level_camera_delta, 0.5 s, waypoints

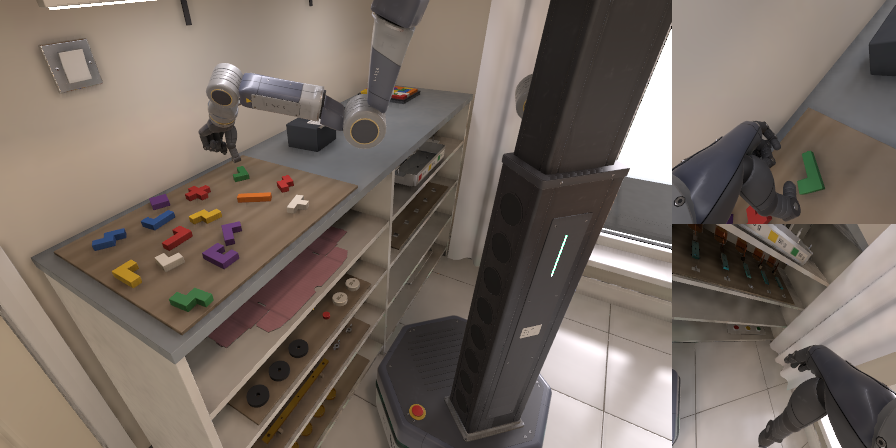R 631 702 1001, 0 100 -1, -22 1 97, 96, tips 15 -12 123, 21 106 124, 4 106 125, -13 107 122, -28 104 102. L -292 397 907, 1 100 0, 61 0 -79, 31, tips 16 -15 108, 16 -79 108, 6 -44 74, -10 -40 66, -21 -39 60. Base. Camera 1327, -2 56 83, 100 4 0

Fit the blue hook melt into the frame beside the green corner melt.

R500500500t500500500 L400508325500460501499t500500500i500500500m500500500r500500499l501500499 B500500500
